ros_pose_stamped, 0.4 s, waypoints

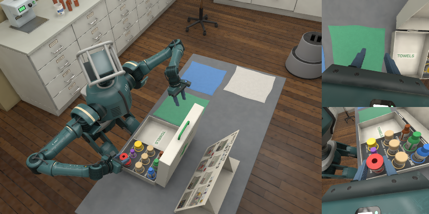R 318 -245 109, -1 83 -55, 100 1 0, 43. L 391 216 165, 26 -3 -96, -11 -99 0, 53. Base. Camera 991 -715 1343, -42 52 -74, 82 56 -8
right_pose: {position: {x: 0.3177, y: -0.2447, z: 0.1088}, orientation: {x: -0.621, y: -0.624, z: -0.333, w: 0.337}}
right_gripper: {position: 0.0426}
left_pose: {position: {x: 0.3913, y: 0.2164, z: 0.1652}, orientation: {x: 0.990, y: -0.055, z: 0.133, w: 0.007}}
left_gripper: {position: 0.0531}
base: {forward: 0.0000, left: 0.0000, turn_left: 0.000}

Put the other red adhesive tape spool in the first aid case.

right_pose: {position: {x: 0.3165, y: -0.2358, z: 0.1008}, orientation: {x: -0.620, y: -0.625, z: -0.333, w: 0.338}}
right_gripper: {position: 0.0327}
left_pose: {position: {x: 0.3916, y: 0.2163, z: 0.1649}, orientation: {x: 0.990, y: -0.055, z: 0.133, w: 0.007}}
base: {forward: -0.0001, left: 0.0002, turn_left: 0.000}
